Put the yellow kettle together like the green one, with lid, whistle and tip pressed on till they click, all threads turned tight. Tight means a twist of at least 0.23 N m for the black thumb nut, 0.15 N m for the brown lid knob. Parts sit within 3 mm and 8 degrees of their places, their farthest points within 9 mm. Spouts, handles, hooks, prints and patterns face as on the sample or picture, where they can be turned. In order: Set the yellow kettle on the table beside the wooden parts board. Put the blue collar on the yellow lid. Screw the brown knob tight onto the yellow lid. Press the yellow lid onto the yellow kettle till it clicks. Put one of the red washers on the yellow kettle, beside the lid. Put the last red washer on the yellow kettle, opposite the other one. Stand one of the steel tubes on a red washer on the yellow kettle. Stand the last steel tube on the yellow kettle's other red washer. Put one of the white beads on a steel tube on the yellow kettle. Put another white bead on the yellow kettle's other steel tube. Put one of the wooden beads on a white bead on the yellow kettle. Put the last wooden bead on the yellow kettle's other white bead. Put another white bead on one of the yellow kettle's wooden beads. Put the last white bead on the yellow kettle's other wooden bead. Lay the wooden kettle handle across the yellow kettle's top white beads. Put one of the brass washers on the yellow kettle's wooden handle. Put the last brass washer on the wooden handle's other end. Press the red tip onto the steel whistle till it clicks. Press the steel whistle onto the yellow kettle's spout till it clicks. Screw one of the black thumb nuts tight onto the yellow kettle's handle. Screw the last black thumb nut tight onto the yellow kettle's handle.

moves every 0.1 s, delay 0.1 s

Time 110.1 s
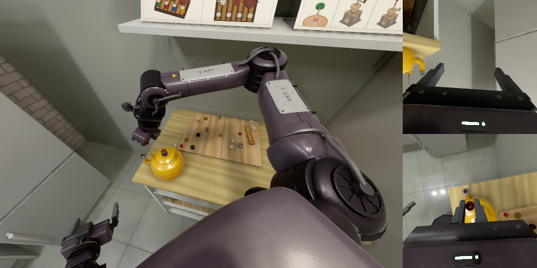C547 R439613339459590515535500594019e540539339 L402643280458548577410490457110e465611157 E465548

hold
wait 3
R501499500
hold
hold
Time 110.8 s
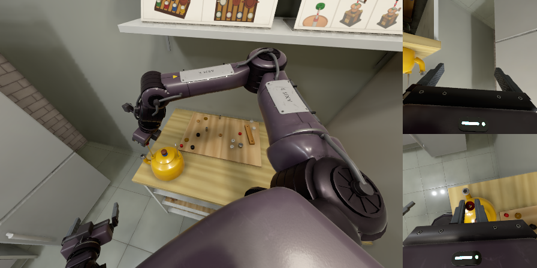C547 R439613339459590515535500594020e540539339 L402643280458548577410490457110e465611157 E465548

R501506500
R501514500
R501522499e496507501
R502529499
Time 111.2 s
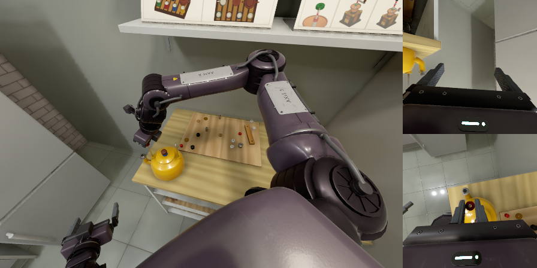C547 R439616340459590515535500594020e540541340 L402643281458547577410490457110e465611157 E465548

R502540499
R499533501
R501528499
R502525499
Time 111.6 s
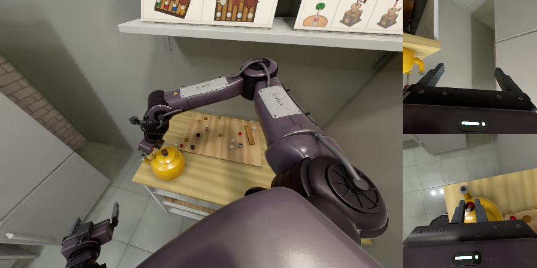C547 R439630339459590515535500594020e538546340 L402643281458548577410490457110e465611157 E465548

R501518499
R501511499500501500511
hold
R501501499500500500500
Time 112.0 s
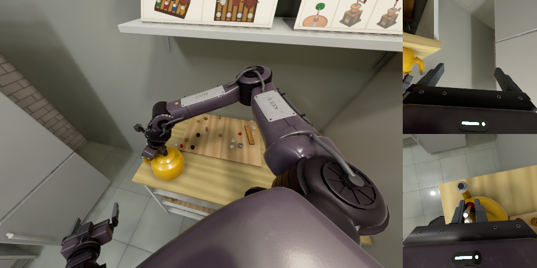C547 R439638339459590515535500593019e537551341 L402643280458548577410490457110e465611156 E465548

hold
hold
hold
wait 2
R500490499
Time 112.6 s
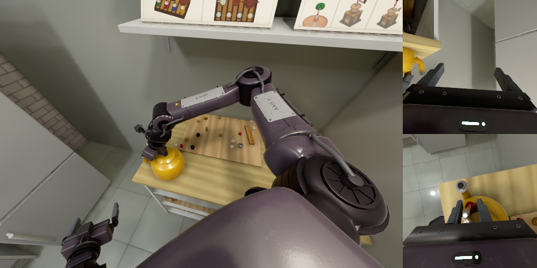C547 R439639339459590515535500594030e537551341 L402643280458548577410490457110e465611156 E465548

R500480499
R501466499
R501454499e504477498
R501448499e504474497
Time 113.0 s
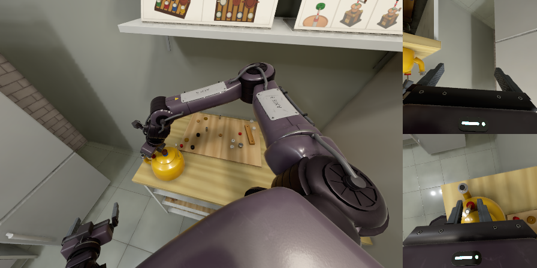C547 R439630339459590515535500594030e538547340 L402643280458548577410490457110e465611156 E465548

R503450500500500500503e505476496
R518462508500502500500
R534476515500504500500
R544489520500505500500
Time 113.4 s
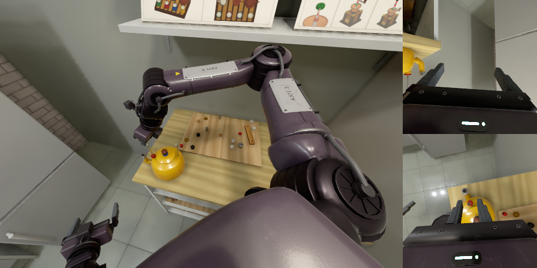C547 R445609342459590516537500593031e549537339 L402643281458548577410491457110e465611157 E465548

R548497522500506500500
R549501522500506500500
R548504521500506500500
R547508521500506499500
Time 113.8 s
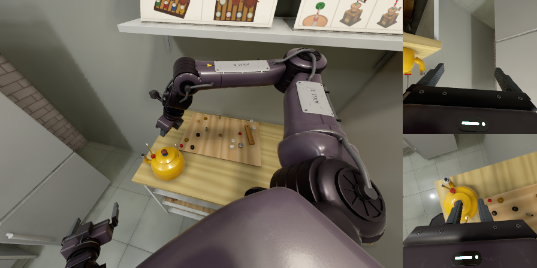C547 R463607350460590519544500590033e563539336 L402643280458547577410490457110e464611156 E465548

R546513520500506499500e539509484
R545517520500506500500
R545519520500506500500
R545520519500505500500
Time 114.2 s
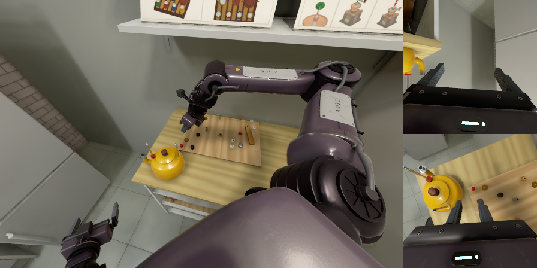C547 R483613360462590523552500585033e581544329 L402643281458548577410490457110e464611157 E465548

R544520519500505499500
R543520520501506499500
R544520519501506500500
R544520519500506500500
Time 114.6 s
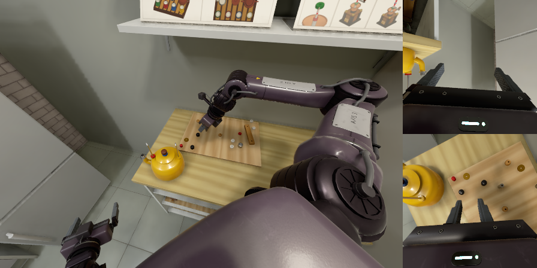C547 R503622369465590526559500581033e593551320 L402643281458548577410490457110e464611157 E465548

R544520519500506500500
R544520519500505500500
R544520519500505500500
R543520520501506500500
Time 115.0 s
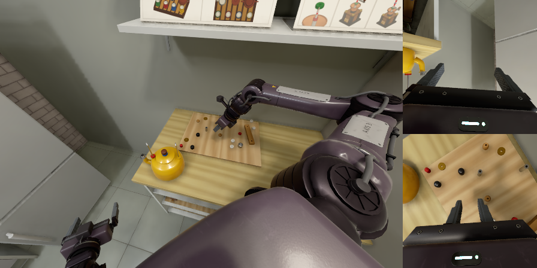C547 R523631378467590528566500575033e601554311 L402643281458548577410490457110e464611157 E465548

R544520519501506500500
R544520519500506500500
R544519519500506500500
R540518518500505500500
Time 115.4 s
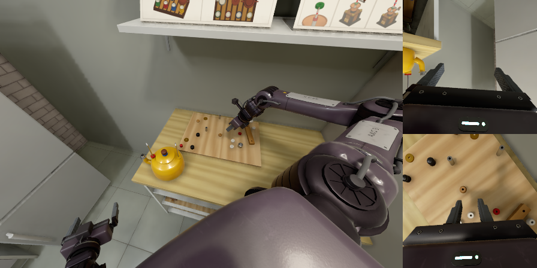C547 R545642388470590532573501568033e604555306 L402643281458548577410490457110e464611157 E465548

R536516515500504499500
R525511511501503499500
R516506506501503500500
R507502502
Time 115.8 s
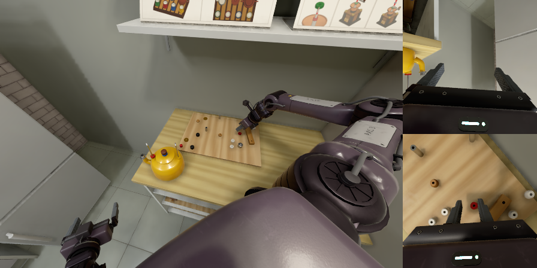C547 R558648394472590533576500564033e604555307 L401643280458548577410490457110e464611156 E465548

hold
hold
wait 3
R499498498
hold
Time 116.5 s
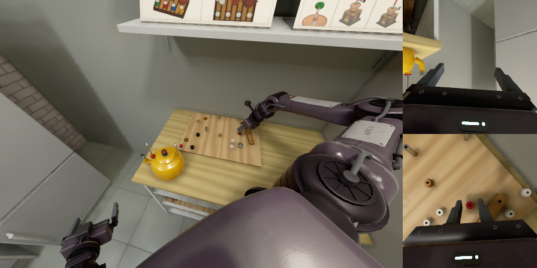C547 R560649395472590534577500563033e604555307 L401643281458548577410490457110e464611157 E465548

hold
hold
R500507499
R500514498
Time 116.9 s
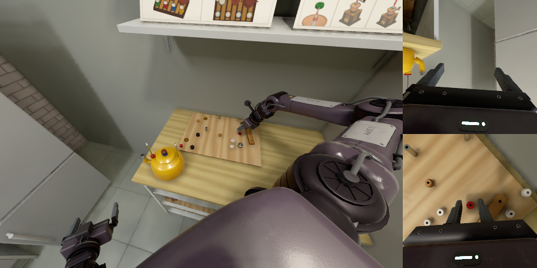C547 R559649395472590534577500563033e604555307 L401643281458548577410490457110e464611157 E465548

R499516498
R499515498
R500513499
R500510498
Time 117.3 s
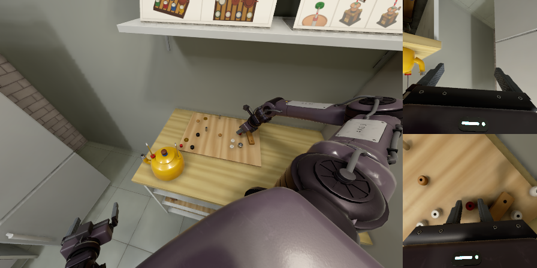C547 R559657394472590534577500563033e602555309 L401643281458548577410490457110e464611156 E465548

R499505498
hold
hold
R500499499500499500482
hold
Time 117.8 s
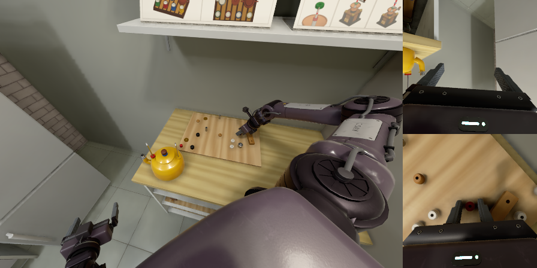C547 R559659394472590534577500563033e601556311 L401643281458548577410490457110e464611157 E465548

hold
hold
hold
hold
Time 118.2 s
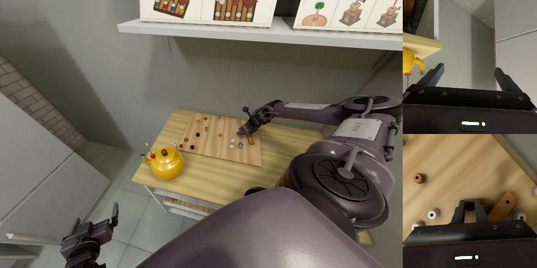C547 R559659394472590534577500564019e601556311 L401643281458548577410490457110e464611157 E465548

hold
hold
R500490498
R499481498
R493470494
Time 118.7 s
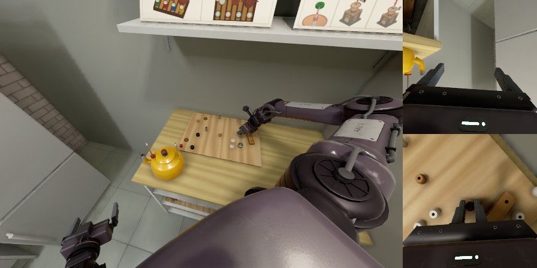C547 R560657394472590534577500564018e601555310 L401643280458548577410490457110e464611156 E465548

R484463489500498500500
R473466481500495500500
R463474475500493500500
R459478472500493500500
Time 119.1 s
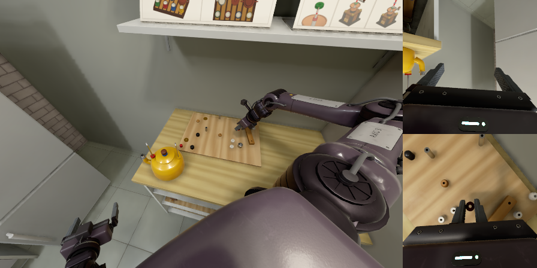C547 R550643388470590532574500568018e605555305 L401643281458547577410490457110e464611157 E465548

R459478472500493500500
R460478472500493500500
R460478472500493500500
R459478472500493500500
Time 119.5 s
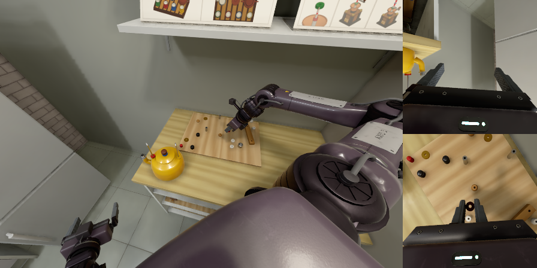C547 R533634377467590529566500575018e606554304 L402643281458548577410490457110e464611157 E465548

R459478472500493500500
R459478472499493500500
R460478472499492500500
R460478472500492500500
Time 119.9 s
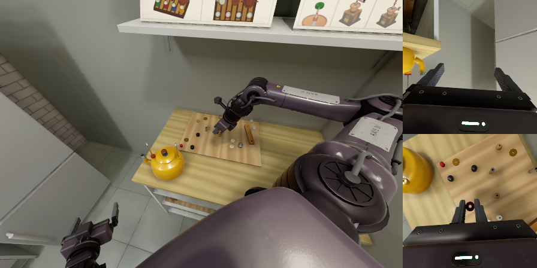C547 R513623364464590524556500583018e602553311 L402643281458548577410490457110e464611157 E465548

R460478471500493500500
R460478471500493500500e479492523 Le500500500
R460479472500493500500
R459479472500492501500
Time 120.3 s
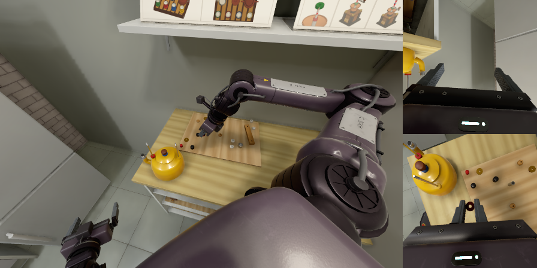C547 R497615353462590521548499588018e595552318 L402643281458547577410490457110e464611157 E465548

R459483471499491500500
R461489472500492500500
R465495475500495500500
R475499481500497500500e477491513
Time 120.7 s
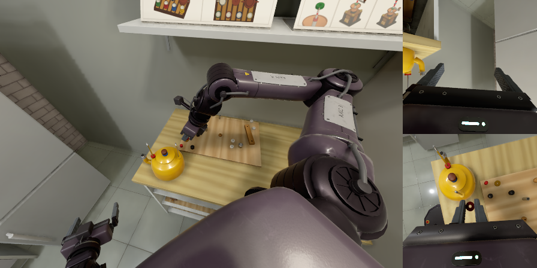C547 R480609341460590517537500593018e582547328 L402643281458548577410490457110e464611157 E465548

R485500488500498501500e484495507
R493500494e494498503
Re498500501
R501500499
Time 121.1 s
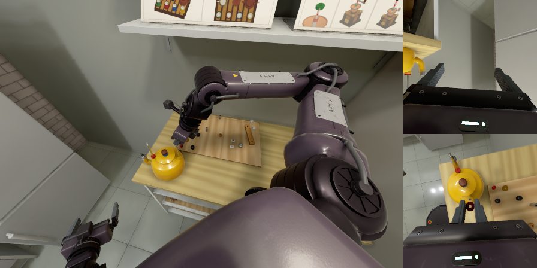C547 R474609337459590515535500594018e575545332 L402643281458548577410490457110e465611157 E465548

hold
hold
hold
R494500501
R489502503
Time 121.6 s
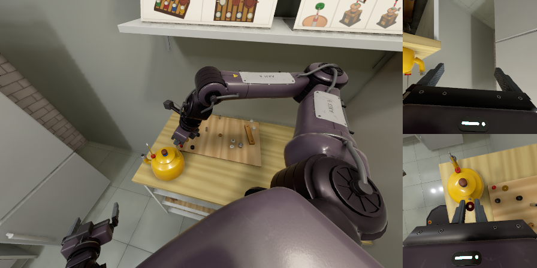C547 R474609337459590515535500594018e575546332 L402643281458548577410490457110e464611157 E465548

R490503502
R494503501
R498503499
R500503499
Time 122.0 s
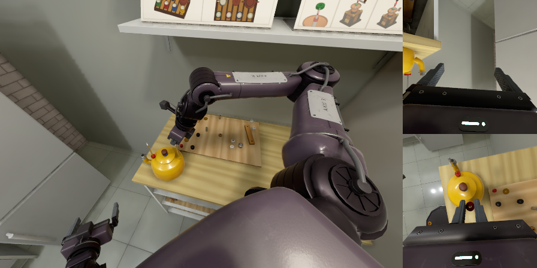C547 R470611339459590515535500594018e572546334 L402643281458548577410490457110e465611157 E465548

R501504499
R501505499
R500503499
hold
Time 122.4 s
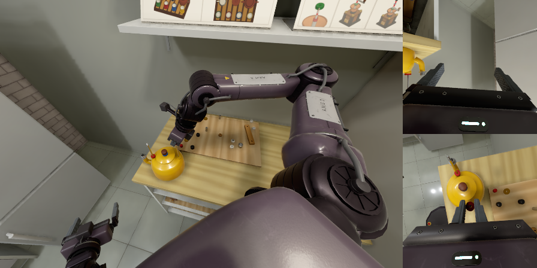C547 R470613339459590515535500594018e571546334 L402643281458547577410490457110e464611157 E465548

hold
hold
R500506499
R500513499
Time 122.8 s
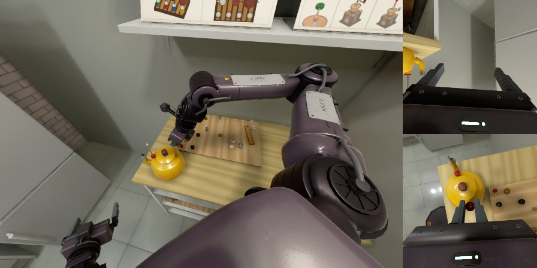C547 R470613339459590515535500594019e571547334 L402643281458548577410490457110e464611157 E465548

R500522498
R500528499
R500530499
R501530498
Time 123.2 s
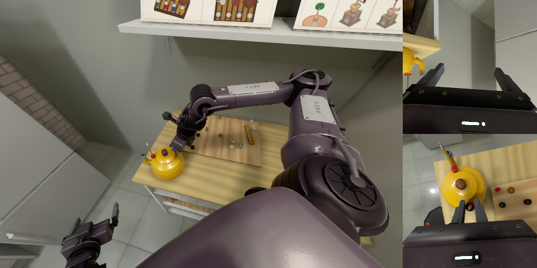C547 R470624339459590515535500594019e571550335 L402643281458548577410490457110e464611157 E465548

R501529498
R500525499e497506502
R500518499
R500510499500500500511
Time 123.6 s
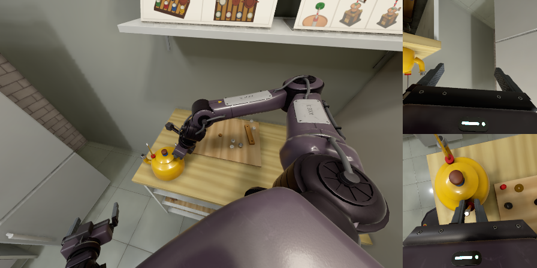C547 R470637339459590515535500594019e570555335 L402643281458548577410490457110e464611157 E465548

R501504498
hold
hold
R500501499
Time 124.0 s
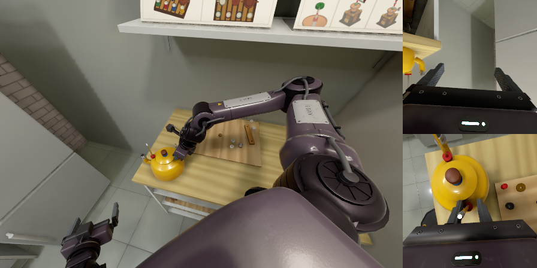C547 R470638339459590515535501594030e570555335 L402643281458548577410490457110e464611157 E465548

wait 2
R500492499
R500481499
R499464499
R500452498
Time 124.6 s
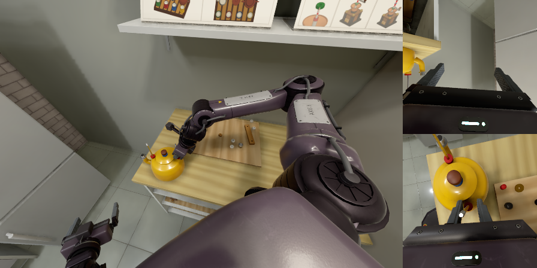C547 R470634339459590515535501594030e570554335 L402643281458548577410490457110e464611156 E465548

R501446499
R503448502500500499497
R511464517500501499500
R519483533500502500500e518496491
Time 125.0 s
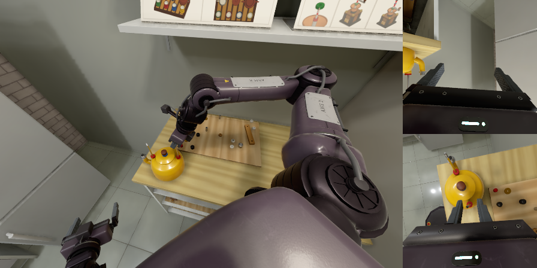C547 R471610340459590515535500594030e573546334 L402643281458547577410490457110e464611157 E465548

R524503542500503500500e521502490
R526516543500504500500
R525525540500504500500
R523530538501503500500
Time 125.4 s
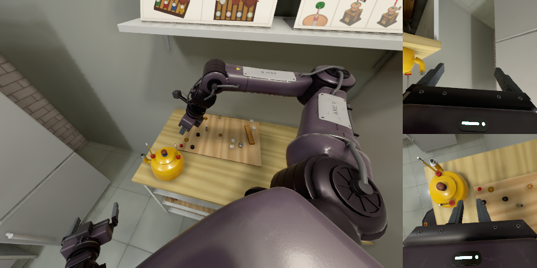C547 R480611356460590517539501592027e580547330 L402643281458548577410490457110e464611157 E465548

R522531536501503500500
R522531536501503500500
R522531536501503500500
R522530537500503500500
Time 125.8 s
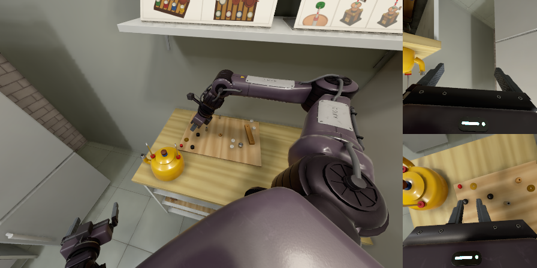C547 R490625373461590519543500590027e583552328 L402643281458548577410490457110e464611157 E465548

R522531537500504500500
R522530536501504500500e492504505
R521528533501503500500
R518524530501502500500
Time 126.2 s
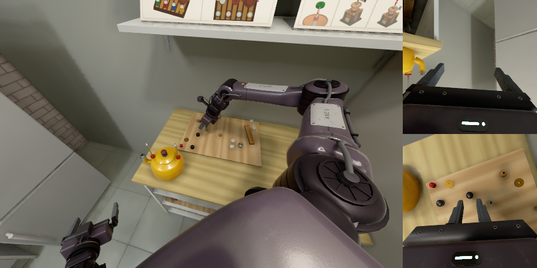C547 R502641392462590521549500587027e580555330 L402643280458548577410490457110e464611156 E465548

R513518522500502500500
R508511513
R504504505501501500500
hold
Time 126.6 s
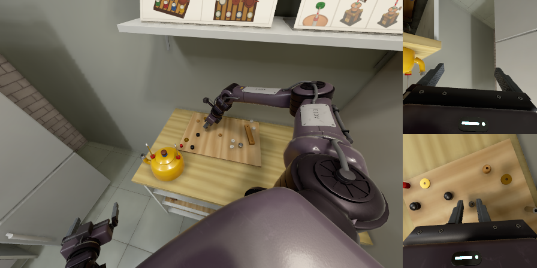C548 R507649401462590521550500586027e577557331 L402643280458548577410490457110e464611156 E465548

hold
hold
R499504498
R499510498
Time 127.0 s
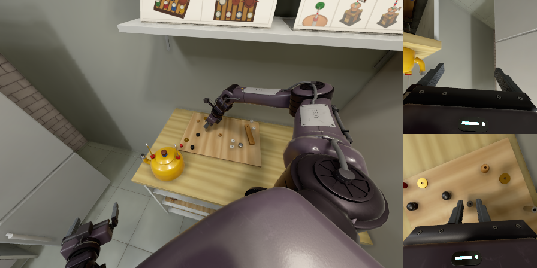C547 R507649401462590522551500586027e577557332 L402643280458547577410490457110e464611156 E465548

R500513498
R501512498
R500510499
R500509499
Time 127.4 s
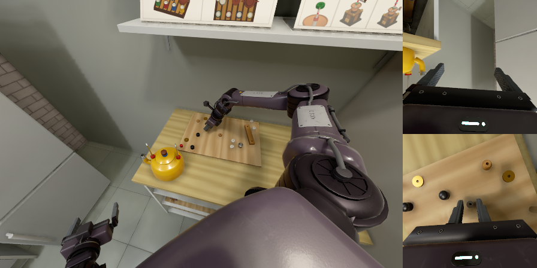C547 R507654401462590522551500586027e576559332 L402643280458548577410490457110e464611156 E465548

hold
R499500498
hold
R500499499500500500473
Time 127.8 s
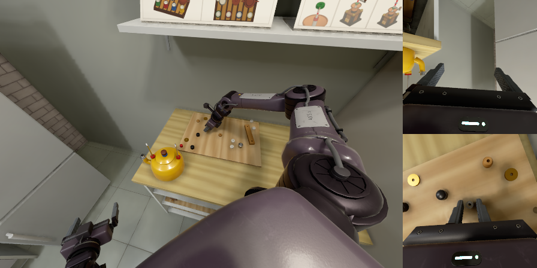C547 R507657401462590522551500586027e575560332 L402643280458548577410490457110e464611156 E465548

hold
hold
hold
hold
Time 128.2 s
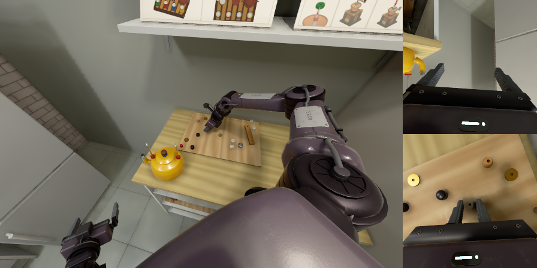C547 R507657401462590522551500586026e575560332 L402643280458548577410490457110e464611156 E465548

hold
hold
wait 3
R500490498
R499480497
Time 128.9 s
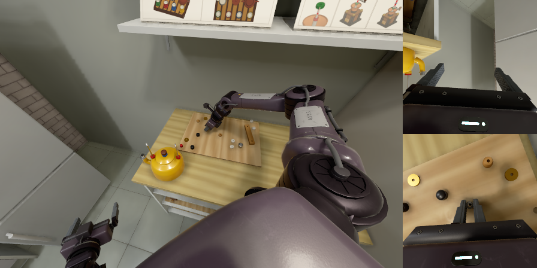C547 R507657401462590522551500586014e575560332 L402643280458548577410490457110e464611156 E465548

R494468493
R488460486500499500500
R478462477500498500500
R471468470500498500500
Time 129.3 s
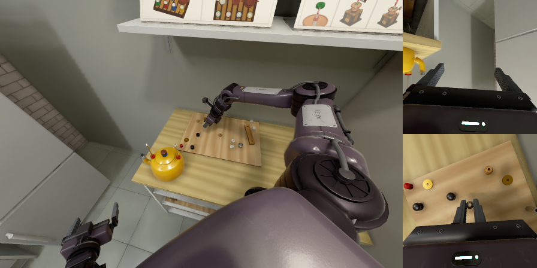C548 R504645398462590522550500587014e579556330 L402643280458547577410490457110e464611156 E465548

R467471467500497500500
R468471467500497500500e494490503 Le499501500
R468471467500497500500
R468471466
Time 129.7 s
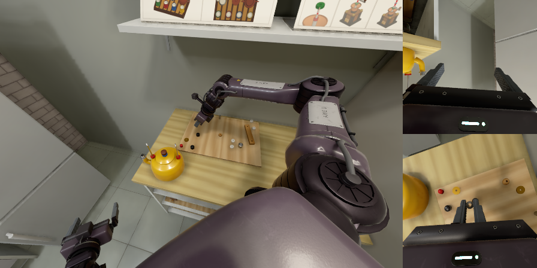C547 R491631385461590521547500588014e579553331 L402643280458548577410490457110e464611156 E465548

R468472466499498500500
R468472467499497500500
R468472467500497500500
R468472467500497500500
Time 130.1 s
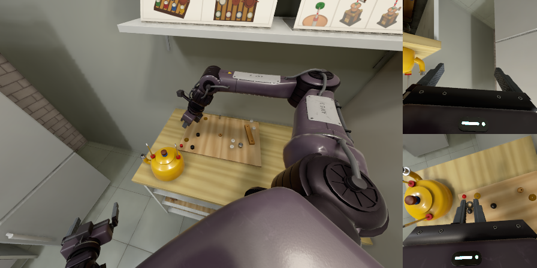C547 R475618369460590519543500590014e572548334 L402643280458548577410490457110e464611156 E465548

R467474466500497500500e475485508
R466477464500497500500
R465484463500497500500
R464491462500497500500
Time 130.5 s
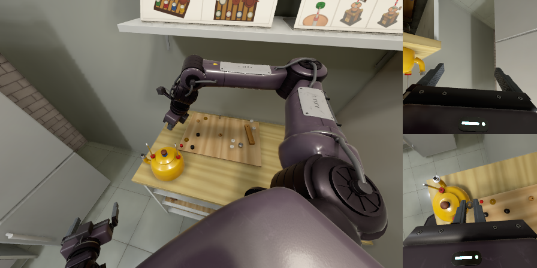C547 R462608356460590517540500592014e563543337 L402643280458548577410490457110e464611156 E465548

R466498464
R469502468500498500500
R478502476
R487501486500499501500
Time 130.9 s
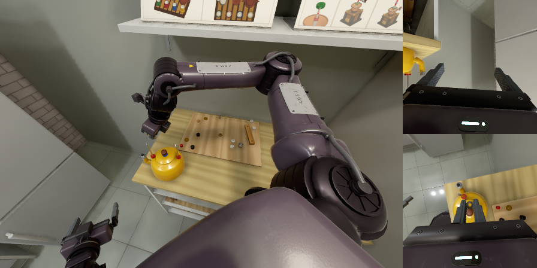C547 R446607340460590516536500593014e545541340 L402643280458548577410490457110e465611156 E465548

R495500493500499501500
hold
hold
hold
